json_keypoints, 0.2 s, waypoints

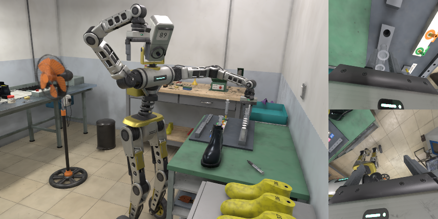R 251 -316 516, 0 0 -100, 0 -100 0, 110. L 486 504 116, 0 0 -100, -93 -37 0, 30. Base. Camera 1168 -1156 624, -63 72 -28, 74 67 4
{"right": {"points": [251.2, -315.9, 636.5, 251.3, -250.8, 516.5, 251.3, -380.8, 516.4]}, "left": {"points": [485.3, 503.4, 235.9, 462.4, 494.5, 115.9, 508.7, 512.7, 116.0]}, "base": [0.0, 0.0, 0.000]}

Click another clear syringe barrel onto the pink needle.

{"left": {"points": [484.7, 502.0, 275.2, 466.2, 494.7, 155.1, 504.0, 509.6, 155.3]}}
